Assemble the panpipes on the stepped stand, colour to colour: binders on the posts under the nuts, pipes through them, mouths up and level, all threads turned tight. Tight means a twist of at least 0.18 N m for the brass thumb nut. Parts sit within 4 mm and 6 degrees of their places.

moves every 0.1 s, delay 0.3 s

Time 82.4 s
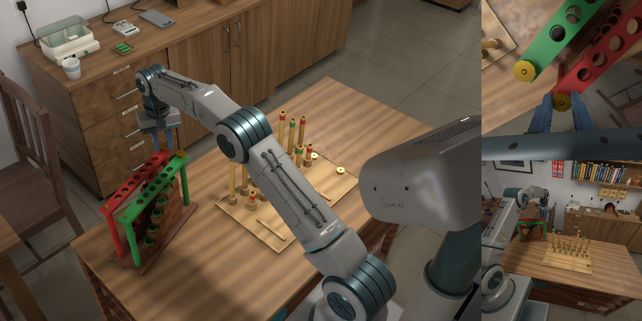C543 R446722499499600501400499498024e501653430

R502502499500561500500
R502502499500561499500
R501502499500561499500
R501502499500561499500
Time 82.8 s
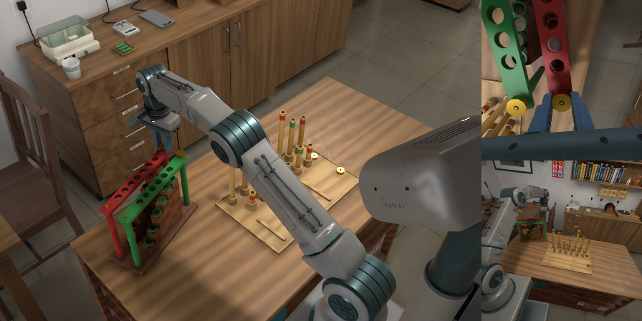C543 R446722499499600501435499576024e498653428

R501502499500561499500
R501502499499562499500
R501502500499554500500
R501502500500536500500
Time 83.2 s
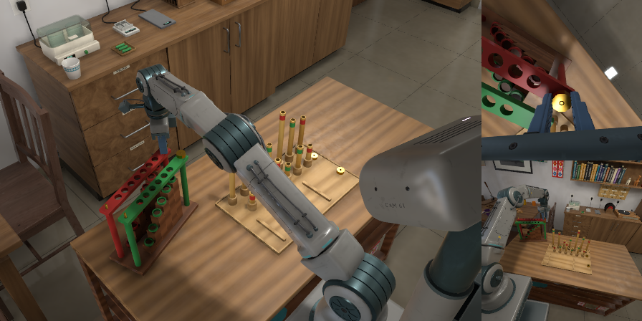C543 R446722499499600501518499598024e495655425

R502502500500521499500
R502502500500515499500
R501502500500514500500
R502502500500514499500
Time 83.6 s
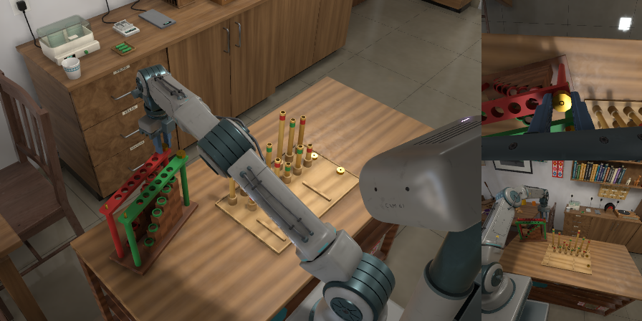C543 R446722499499600501568500573024e493656424

R502503500499514499500
R503503500499514499500
R504504501499514499500
R502503500500511499500
